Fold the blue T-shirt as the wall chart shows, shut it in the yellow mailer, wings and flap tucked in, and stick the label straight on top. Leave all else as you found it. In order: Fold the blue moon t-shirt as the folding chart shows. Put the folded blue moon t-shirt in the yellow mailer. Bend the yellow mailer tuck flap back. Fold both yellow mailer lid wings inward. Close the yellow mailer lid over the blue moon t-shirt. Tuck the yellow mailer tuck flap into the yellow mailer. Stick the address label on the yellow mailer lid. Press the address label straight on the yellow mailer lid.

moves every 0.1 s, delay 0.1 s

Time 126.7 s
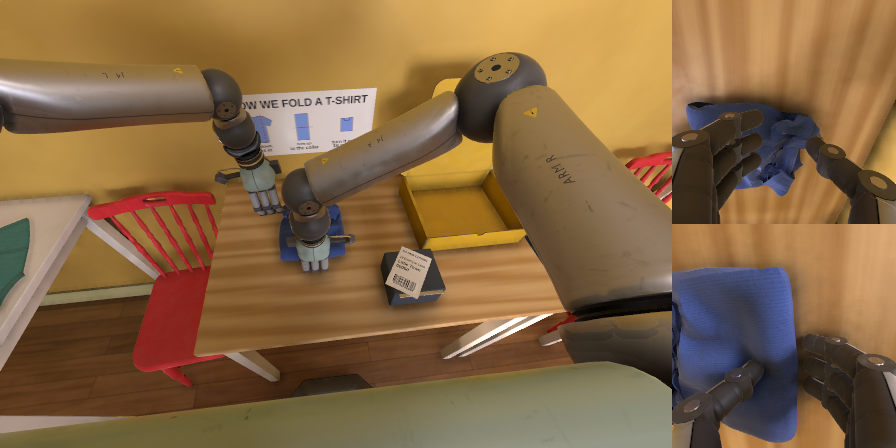C553 R489649337497596527513528405034t500473645i523524646m500524647r477522647e553538326 L460626365510599511486490598039t500530644i523472647m500472646r477472647e409528303 E494553

R500501501502500501500t500505500i500495500m500495500r500494500
R500500501503500501500t500505500i500496500m500495500r500494500
R501500501503500500500t500505500i500496500m500496500r500494500
R501500501503500500500t500505500i500496500m500495500r500494499
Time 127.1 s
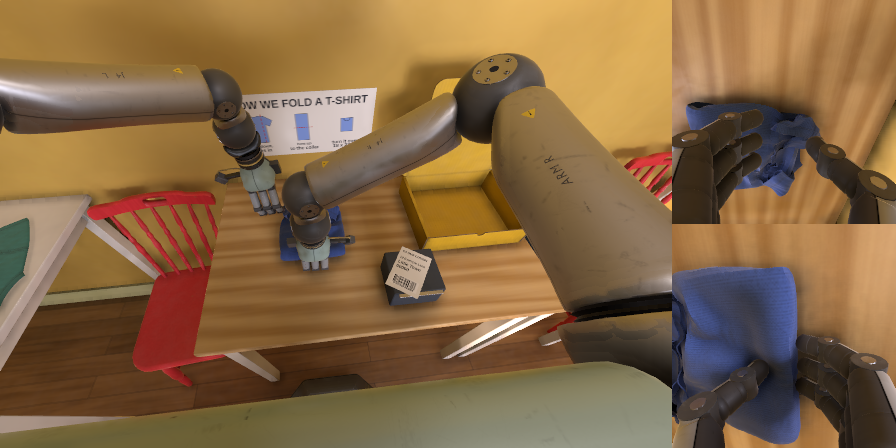C553 R489649338496595530512530406024t500477645i523519646m500519646r477517647e553539326 L460627365510599511486490598039t500530644i523472647m500472646r477472647e409528303 E494553

R500500501503500500500t500505500i500496500m500495500r500494499
R500500501503500500500t500505500i500496500r500494500
R500500501503500501500t500505500i500496500m500495500r500495500
R500501501502500501500t500506500i500496500m500495500r500495500
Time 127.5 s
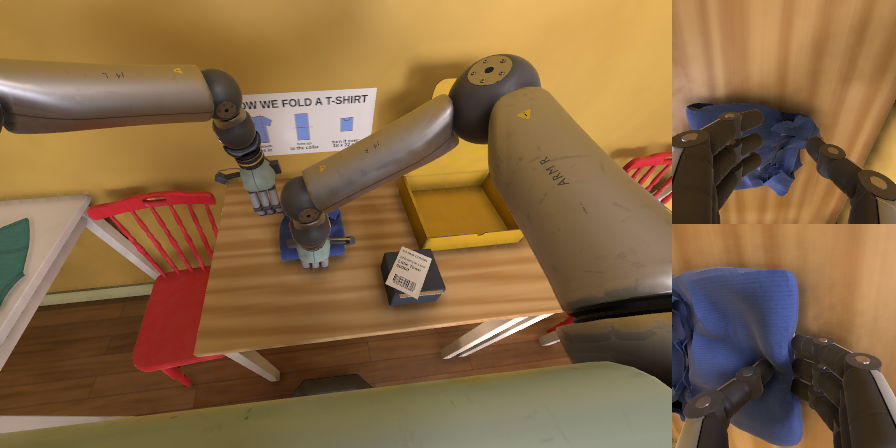C553 R489649339496594535513535407014t500483645i523515646m500514647r477510647e552539326 L460627365510599511486490598039t500530644i523472647m500472646r477472647e409527303 E494553

R501501501502500500500t500506500i500495500m500495500r500494500
R501500501502500500500t500506500m500495500r500494500
R500500501502500500500t500507499i500495500m500494500r500494499
Rt500507499i500495500m500494500r500494499
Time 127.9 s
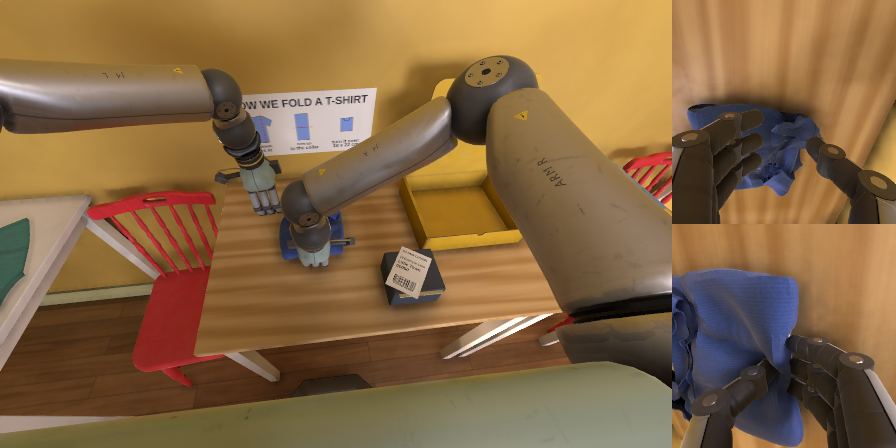C553 R489650340495593537512538408007t500486646i523511647m500511647r477506648e551539326 L460626365510599511486490598039t500530644i523472647m500472646r477472647e409528303 E494553

Rt500502499i500495500m500493499
Ri500494500m500497499
Ri500494499
Ri500494499
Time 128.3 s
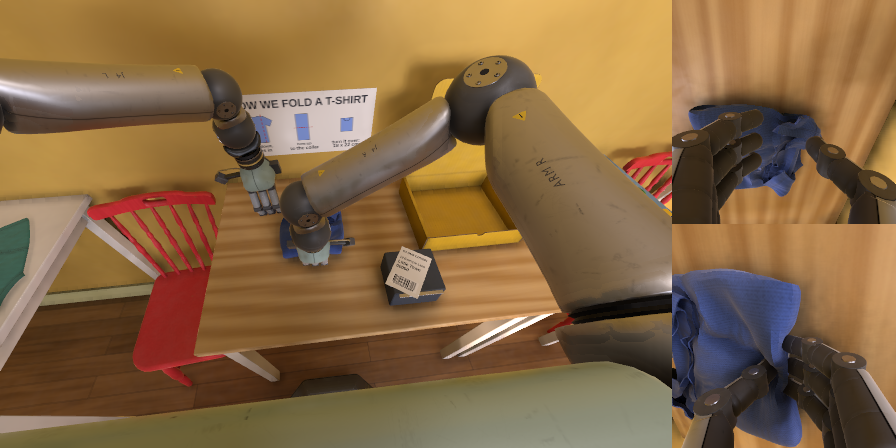C553 R489650340495592538512539409005t500485647i523506647m500508648r477502647e551539326 L460626365510599511486490598039t500530644i523472647m500472646r477472647e409528303 E494553

Rt500512495i500496498m500493497r500495497
Rt500523488i500492495m500487494r500489494
Rt500532481i500487492m500481491r500483491
Rt500531481i500487493
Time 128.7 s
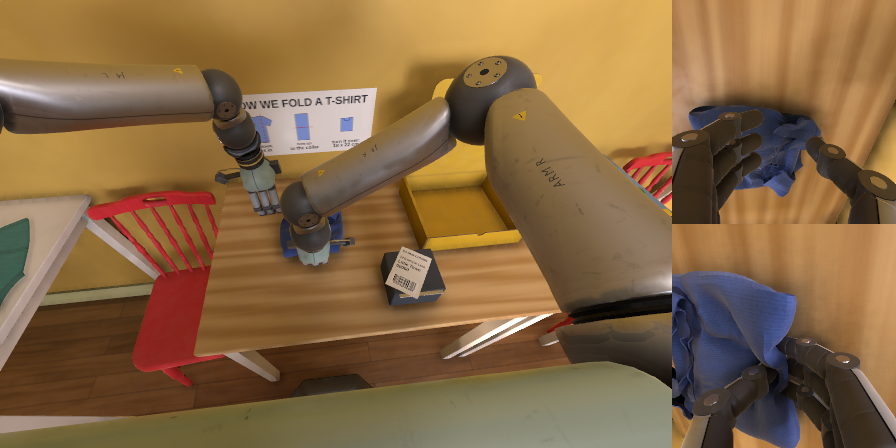C553 R489650340495592538512539409003t500487645i523501646m500508647r477499646e551539326 L460627365510599511486490598039t500530644i523472647m500472646r477472647e409528303 E494553

R501500499i500490495
hold
Rr500494496
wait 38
R501499498502500501500
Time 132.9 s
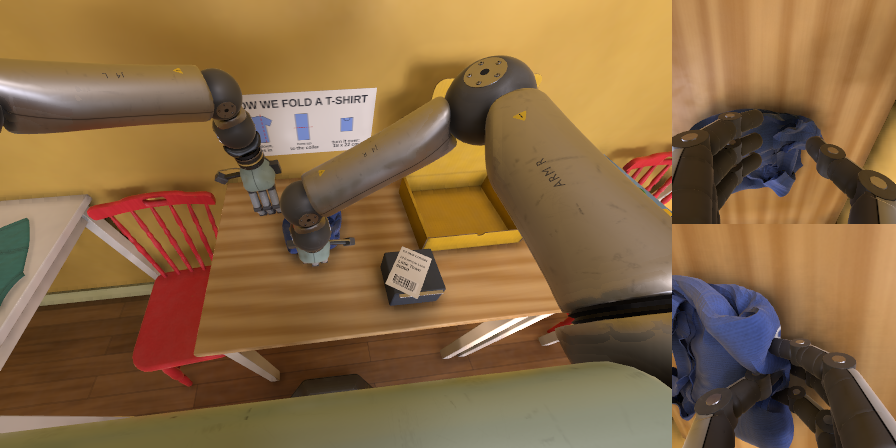C553 R489650340495592538512539409002t500490644i523496643m500510648r477491642e551539326 L460626365510599511486490598039t500530644i523472647m500472646r477472647e409528303 E494553

R501498497504500501500
R501496496506500501500e491495498
R501494496509500501500m500478490e489496498
R501492495511500501500t500527483e487500498
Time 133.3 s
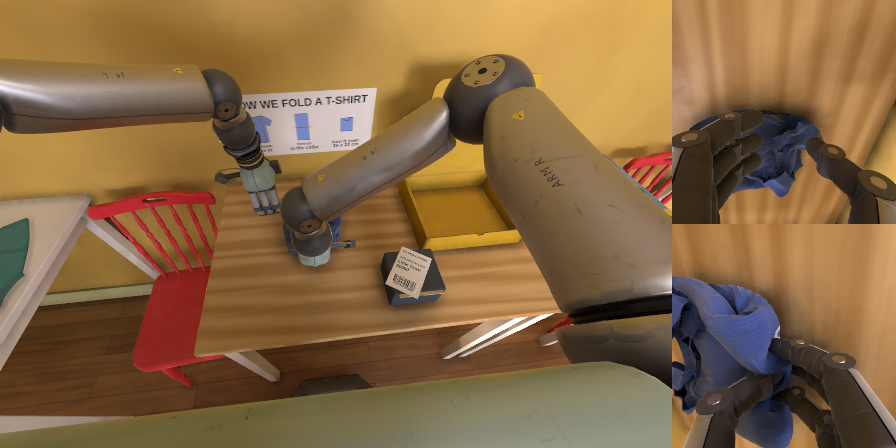C553 R489648339494589545512546412001t500492644i523496643m500510648r477491642e548537325 L460626365510599511486490598039t500530644i523472647m500472646r477472647e409527303 E494553

R502492495512501501500e484500497
R502492495513501501500e478499495
R501492495513500501500
R501492494513500501500
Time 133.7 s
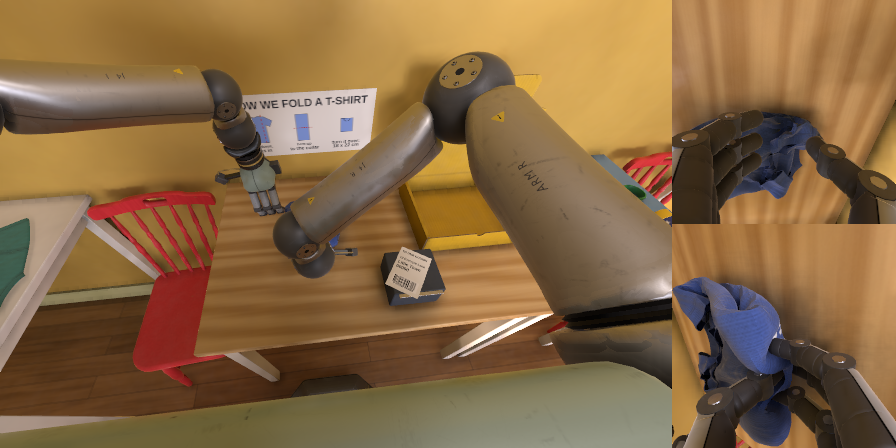C553 R490646338493581558511559420001t500492644i523496642m500511648r477490641e542537324 L460627365510599511486490598039t500530644i523472647m500472646r477472647e409528303 E494553

R502493494513500501500e467499489
R501493495512500502500e463495485
R501493496510501501500e468499486
R501495497507501501500e477502489
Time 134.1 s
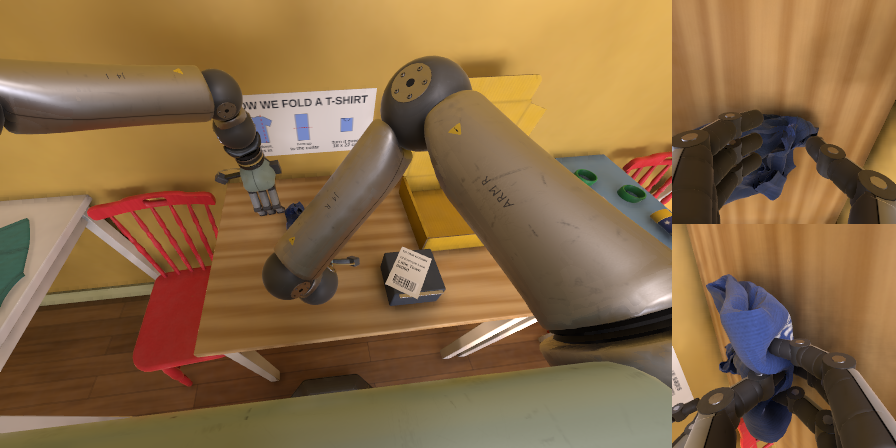C553 R490642336490568572509573432001t500493643i523496642m500511648r477490641e528537319 L460627365510599511486490598039t500530644i523472647m500472646r477472647e409528303 E494553

R501497498505500501500e483501491
R502497498503500500500
hold
R501499499
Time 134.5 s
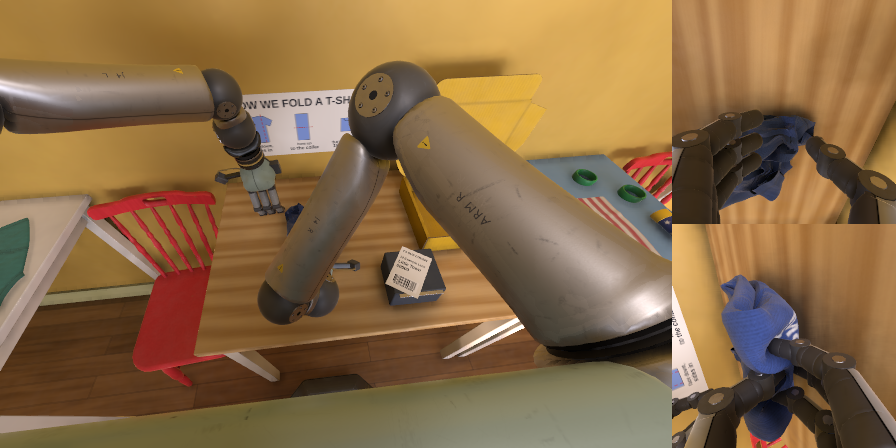C553 R490640336490562578508578438000t500493643i523496642m500512648r477490641e520536315 L460627365510599511486490598039t500530644i523472647m500472646r477472647e410528303 E494553

hold
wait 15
Ri500510502r500509502
Ri500509501r500508501
Ri500509501r500508500
